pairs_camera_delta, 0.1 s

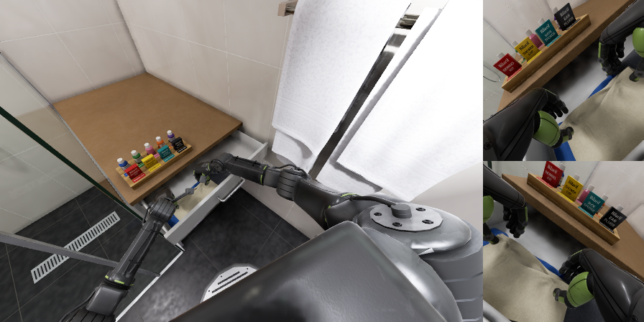R -197 102 816, -13 70 70, -84 -46 29, 30, tips 15 25 125, 21 69 125, 4 69 125, -13 70 122, -28 72 109. L -306 193 739, 2 55 83, 62 65 -45, 28, tips 15 -25 124, 21 -68 126, 4 -69 126, -12 -69 122, -27 -71 109. Base. Head -25 50. Camera 1440, 0 -64 -77

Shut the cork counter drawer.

R: position x=+3 y=-14 z=-20 rotation rx=-0.1 ry=-0.4 rz=+0.3 grip=+1 thumb thumb_x=+0 thumb_y=+0 thumb_z=+0 index index_x=+0 index_y=+0 index_z=+1 middle middle_x=+0 middle_y=+0 middle_z=+0 ring ring_x=+0 ring_y=+0 ring_z=+0 little little_x=+0 little_y=+0 little_z=+0 | L: position x=+3 y=-13 z=-19 rotation rx=-0.1 ry=+0.0 rz=+0.0 grip=-1 thumb thumb_x=+0 thumb_y=+0 thumb_z=+1 index index_x=+0 index_y=+0 index_z=+0 middle middle_x=+0 middle_y=+0 middle_z=+0 ring ring_x=+0 ring_y=+0 ring_z=+0 little little_x=+0 little_y=+0 little_z=+0 | base forward=+0 left=+0 turn_left=+0.0 | head pan=-0.2 tilt=+0.0
